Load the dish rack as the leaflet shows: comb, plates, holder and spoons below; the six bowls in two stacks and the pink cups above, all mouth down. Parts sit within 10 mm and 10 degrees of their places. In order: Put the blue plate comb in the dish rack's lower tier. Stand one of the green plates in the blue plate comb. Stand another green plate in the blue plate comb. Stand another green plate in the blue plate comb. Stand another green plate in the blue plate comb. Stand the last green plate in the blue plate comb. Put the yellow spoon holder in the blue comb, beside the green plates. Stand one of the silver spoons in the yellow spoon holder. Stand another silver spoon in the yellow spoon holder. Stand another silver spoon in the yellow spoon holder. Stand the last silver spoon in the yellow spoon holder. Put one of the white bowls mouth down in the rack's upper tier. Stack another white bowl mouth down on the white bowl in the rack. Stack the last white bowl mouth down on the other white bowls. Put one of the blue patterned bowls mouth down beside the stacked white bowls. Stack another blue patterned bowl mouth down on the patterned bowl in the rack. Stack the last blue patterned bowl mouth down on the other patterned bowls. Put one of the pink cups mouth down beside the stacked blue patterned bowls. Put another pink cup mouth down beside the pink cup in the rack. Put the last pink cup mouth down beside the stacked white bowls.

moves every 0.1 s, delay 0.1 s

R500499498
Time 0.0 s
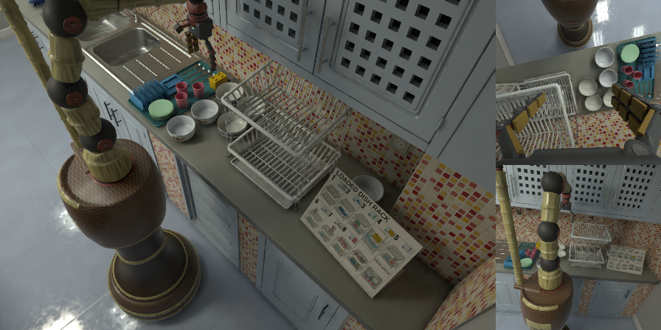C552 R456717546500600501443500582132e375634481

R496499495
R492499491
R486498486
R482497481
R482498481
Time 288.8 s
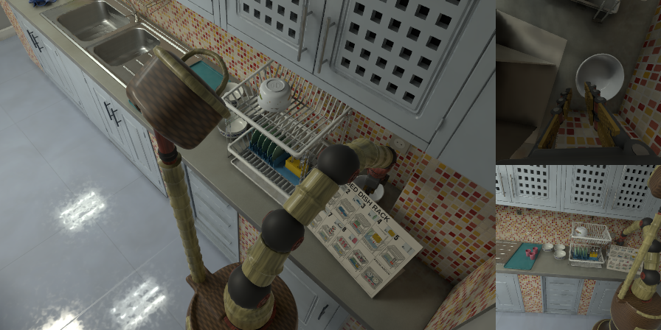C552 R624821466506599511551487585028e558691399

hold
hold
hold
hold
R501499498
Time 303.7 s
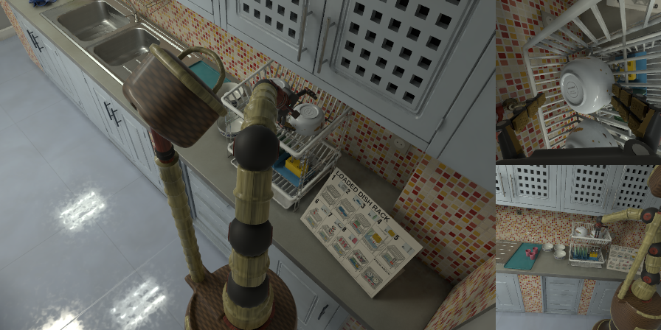C552 R552751513558572539441570459132e504663388

R484470487499500500500
R484470487498499499500
R488479491496497497500
R494491495493494494500
R499502499490492491500
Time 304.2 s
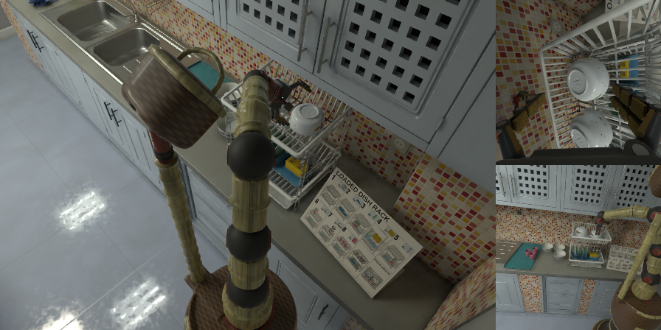C552 R544738507558572538443570456132e501659380

R502507501489491490500
R503507500489491490500
R502505500489491490500
R502503500488490490500
R502502500488490490500
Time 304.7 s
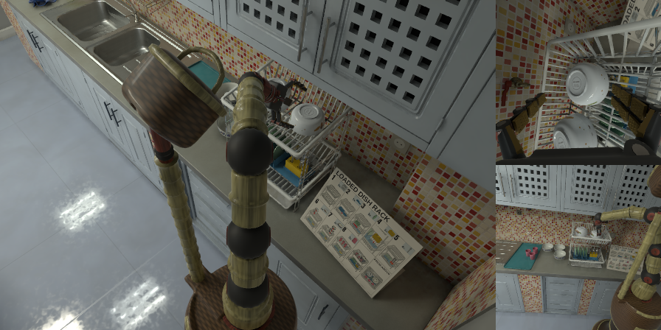C552 R545741508565568534464567435132e500661384

R503500501488491490500
R503499501488491490500
R503499501489490490500
R503499501489490490500
R503498501489490490500
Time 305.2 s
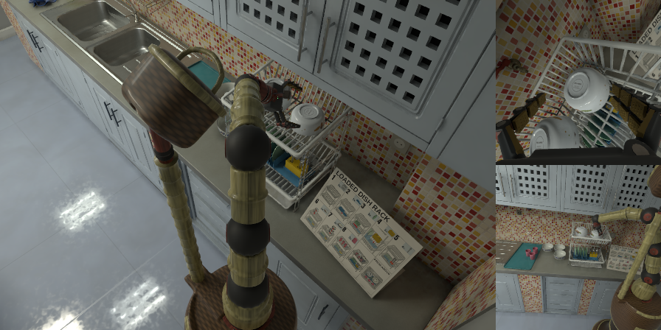C552 R546742509570564532487555418132e499663389

R503498501489490490500
R503499501489490490500
R502500501488490490500
R502500501488490490500
R503500502489490490500
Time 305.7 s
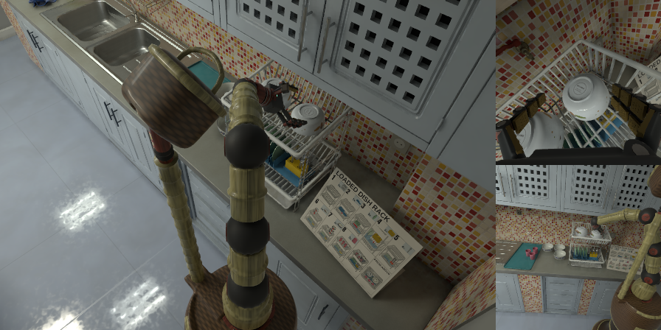C552 R548743511576556533515534407132e498664391

R503500501490490490500
R503499501489490490500
R503499501489490490500
R503500501489490490500
R503500501489490489500
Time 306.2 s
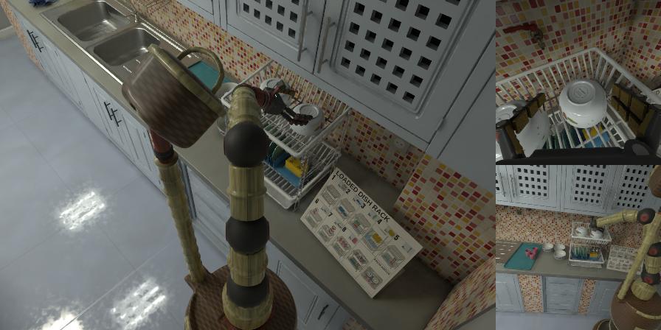C552 R549743513579549536537509407132e498665393

R503499501489491490500
R501498500493494494500
hold
R500498498
hold
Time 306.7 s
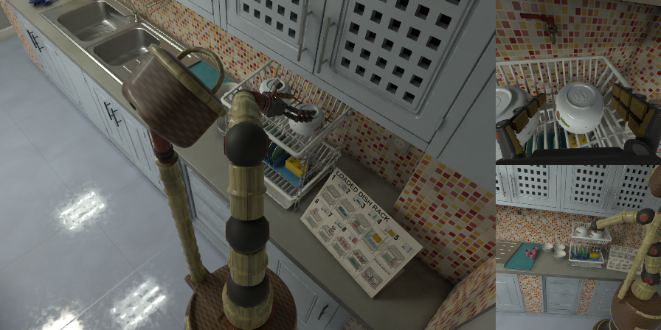C552 R550744514581544540548490413132e498665393

hold
hold
R504501499501498500500
R508505500501496500500
R513510502500493500500
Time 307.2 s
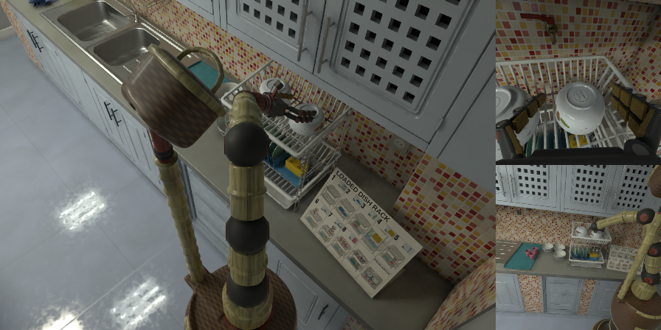C552 R552745514580544541550491414132e498665393

R515514503500492500500
R515515502500492500500
R511515501500493500500
R506513500
R502511499
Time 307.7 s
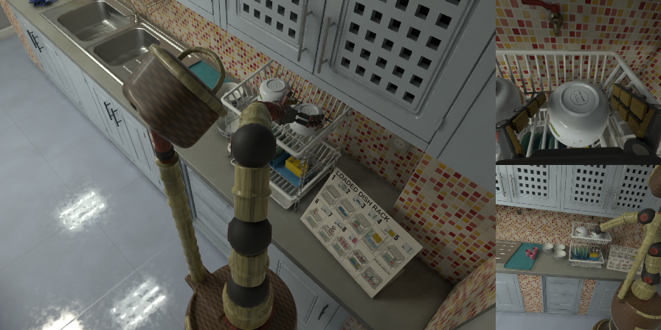C552 R558752516574544551560490420132e502666393

R499506499500499500500
hold
hold
R501498497500500500484
hold
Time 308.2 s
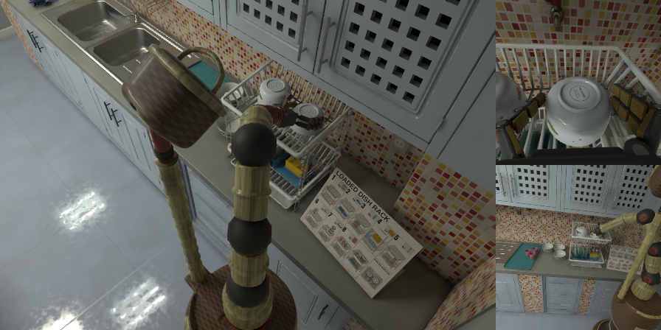C552 R558756517573544552561490421132e503666394

hold
hold
hold
hold
hold
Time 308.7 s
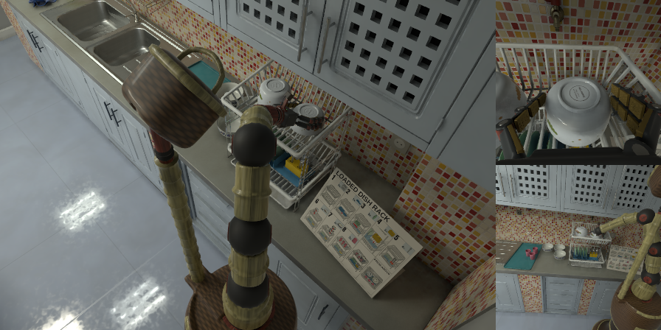C552 R559756517573544552561490421129e503666394

hold
R500497498
R500491499
R500483499
R500479498
R500480497
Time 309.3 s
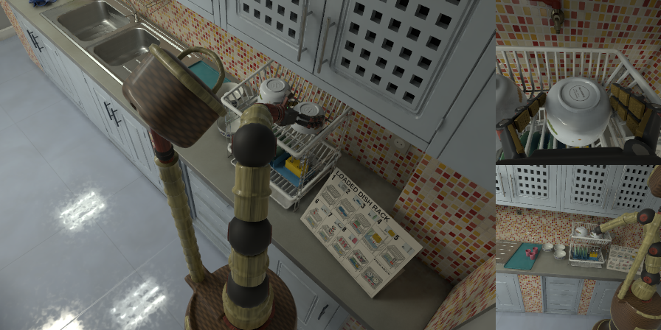C552 R559753517573544552561490422129e503666393

R500487498
hold
hold
R500499499501500500500
hold
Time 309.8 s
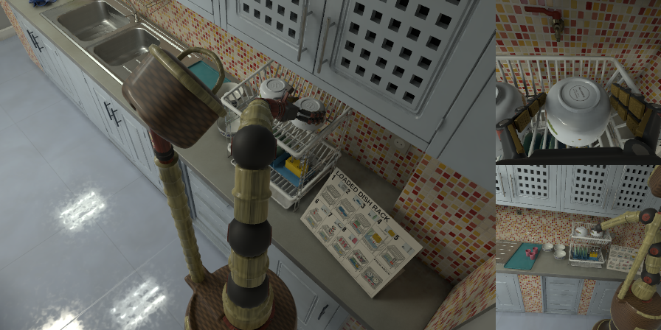C552 R559748517573544552561490421129e503664391

R500497497
hold
hold
R496491501
R493482505
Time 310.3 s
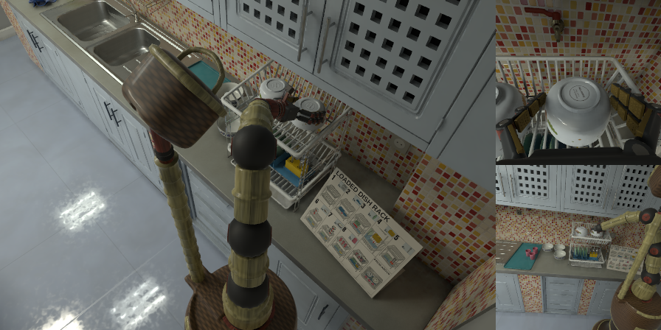C552 R559748517573544552561491421129e503664390

R488473510
R485470514
R479473521500497500500
R474478526500495500500
R472484528500494500500
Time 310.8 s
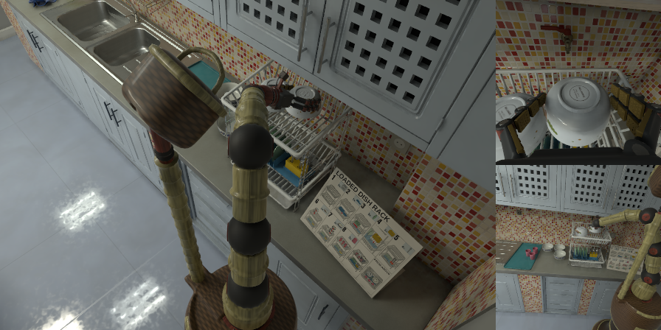C552 R552737524573544553562491422129e500664391

R471488529501494500500
R471492528501495500500
R471495528501495500500
R471498528501495500500
R473499526501496500500
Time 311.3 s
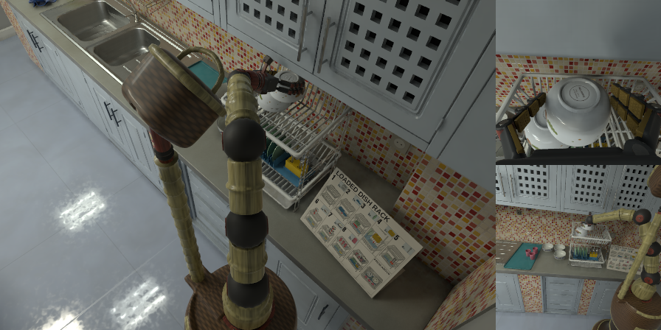C552 R536732540568544559569491428129e496668399

R479506519500497500500
R487513511
R495521504
R499524499501499500500
R500521497
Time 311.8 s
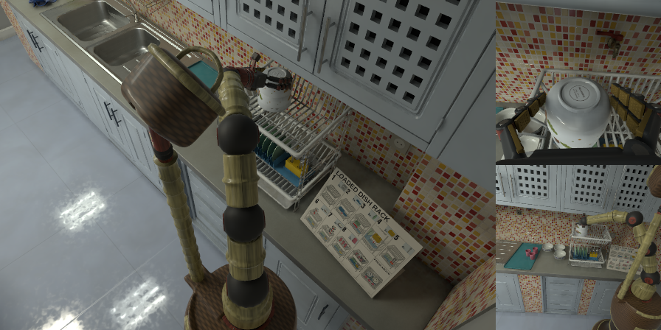C552 R527738550565544562572491431129e493673408

R500514497500500500510
R500506498
R500501498500500500500
hold
hold
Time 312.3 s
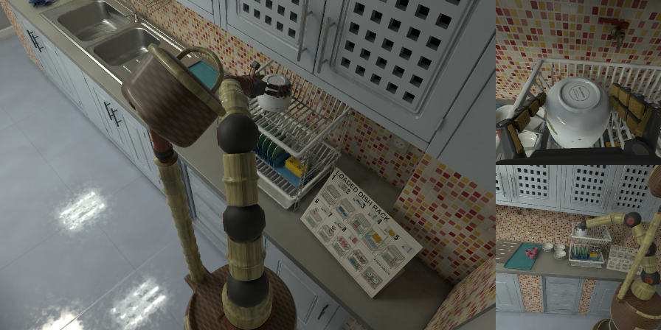C552 R527746550565544562572491431130e493675410

hold
hold
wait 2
R497488496
R493477492
R485470484
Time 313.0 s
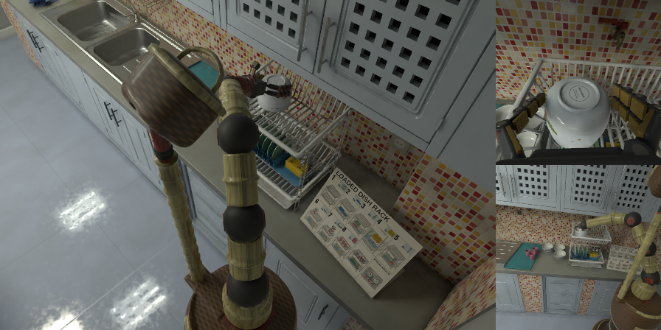C552 R526745549565544562572491431132e493674409

R479472478
R479475479
R484482484
R492491491
hold
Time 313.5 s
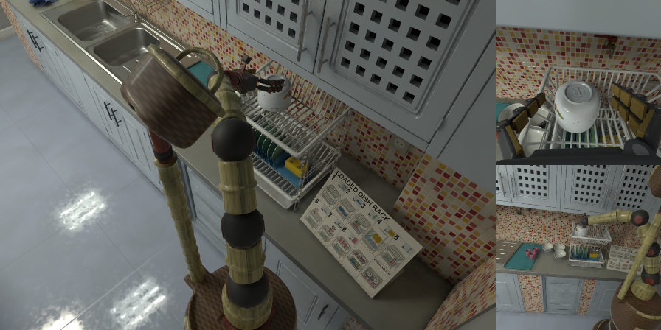C552 R517732541565544563572491432132e490668399

hold
hold
hold
hold
R499497497
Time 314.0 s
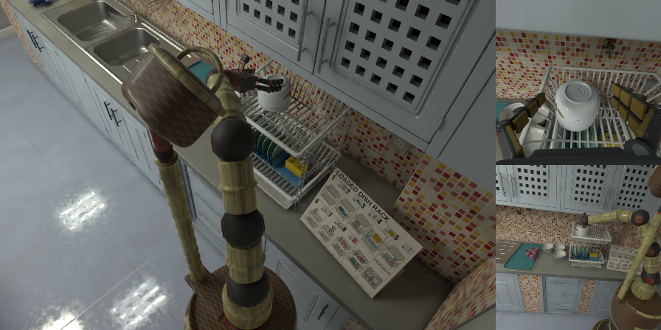C552 R517731540565544562572491431132e490668399

hold
hold
R500498498
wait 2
R497498486
R495498473
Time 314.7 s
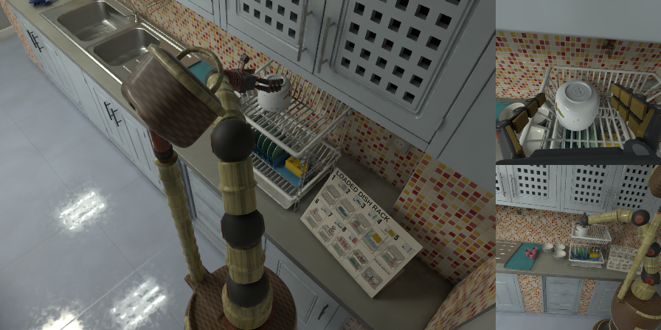C552 R517731540565544562572491431132e490668399

R492497458
R490496450
R490497447
R490499448
R490499449
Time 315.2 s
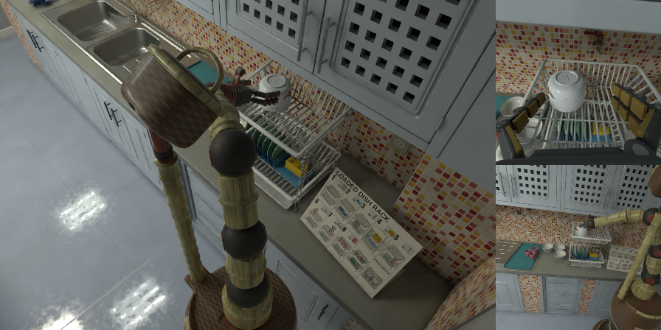C552 R513731519564543563573491432132e491661382

R490498450
R492498457
R494498468
R497499483
hold
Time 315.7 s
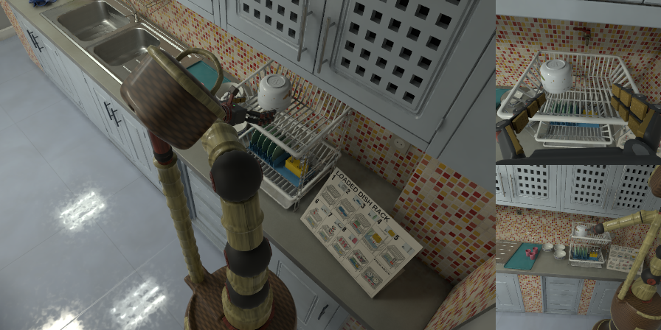C552 R508731496564543563573491432132e494656364

hold
hold
hold
R500497496
R500498496
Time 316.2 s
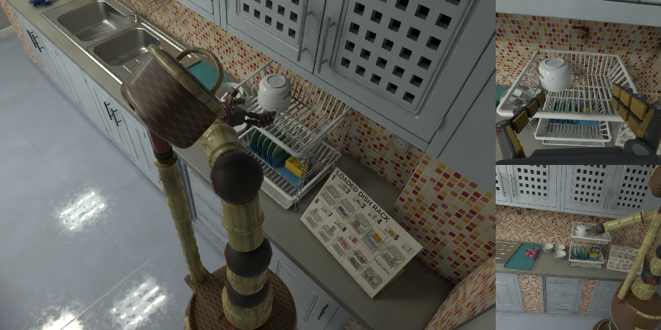C552 R508731496565544562572491431132e494656363

R500498497
hold
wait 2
B499503499
B498507497
B498511495
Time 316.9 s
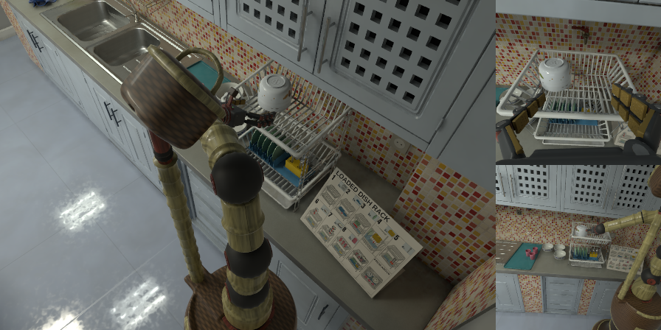C552 R508731495565544562572491431132e493656363

R499499499 B497515494
R500499499 B496519493
B495522492
B494525490
B493528489
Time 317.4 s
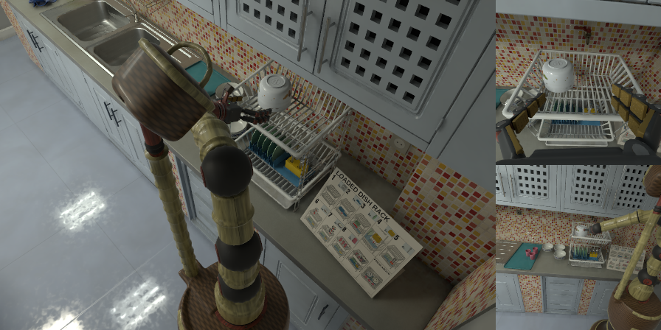C552 R504731500566544561570491430132e487656368

B493532488
B493535487
B492537485
B491540484
B491543483
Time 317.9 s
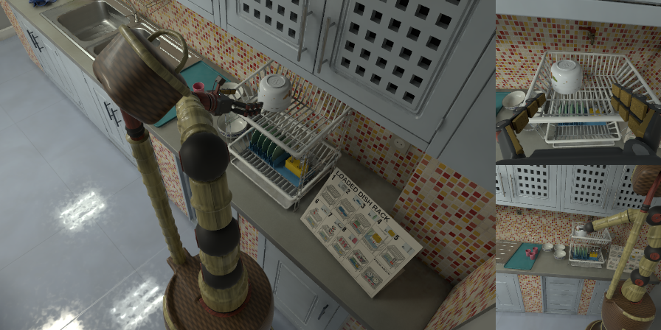C552 R498731510569544557567491426132e474656378

B491545483
B490546482
B489548481
B489550480
B489551480
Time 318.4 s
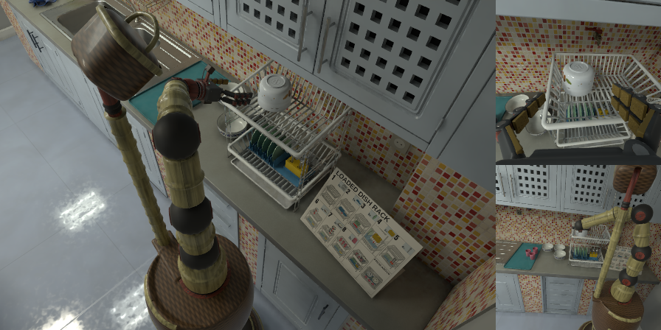C552 R489731523573544553562491422132e457656394

B489552480
B489552480
B489553480
B489553479
B489553479
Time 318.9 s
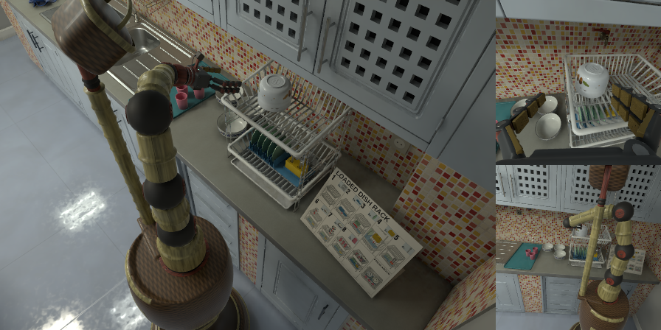C552 R480731540576544547556491418132e438656413

B489552480
B489552480
B489551480
B489549481
B490547481
